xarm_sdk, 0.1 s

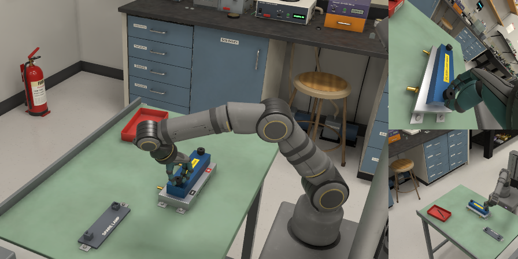R 455 81 81, 0 0 -100, -51 -86 0, 17, tips 8 23 104, 18 54 104, 4 52 104. Base. Camera 43 1015 842, 32 -80 -50, -92 -40 5
arm.set_servo_cartesian([454.9, 81.3, 81.4, -180.0, -0.2, -30.6])
arm.set_gripper_position(181)
arm.move_thumb(8.2, 23.2, 103.7)
arm.move_index(18.2, 53.7, 104.5)
arm.move_middle(3.8, 52.2, 104.4)
base.move(0.0, 0.0, 0.0)

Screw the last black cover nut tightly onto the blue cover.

arm.set_servo_cartesian([455.4, 79.8, 81.8, -180.0, -0.3, -33.1])
arm.set_gripper_position(196)
arm.move_thumb(12.2, 22.2, 103.7)
arm.move_index(18.1, 54.6, 104.5)
arm.move_middle(3.8, 53.4, 104.6)
base.move(0.0, -0.2, 0.0)
